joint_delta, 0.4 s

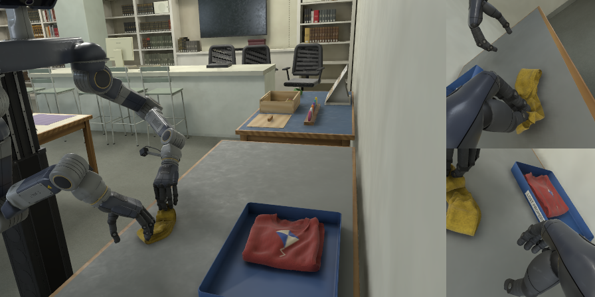R joints -35 -1 37 116 23 -85 -35, 402 -138 98, 0 0 -100, 79 61 0, 59, tips 15 10 125, 21 84 126, 4 84 125, -12 84 122, -28 87 109. L joints 73 55 -116 101 90 -43 -58, 363 102 52, 3 -17 -98, -20 96 -17, 0, tips 13 -43 124, 22 -50 126, 4 -54 126, -13 -47 122, -28 -49 109. Torso joints 640. Base. Camera 912 -809 599, -32 89 -32, 95 32 -5

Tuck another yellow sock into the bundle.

R534498527502501496496501t500500500i500500500m500500500r500500500l500500500 L362551540518393459679500t507467483i497520490m501510495r500500500l500500500 B500500500
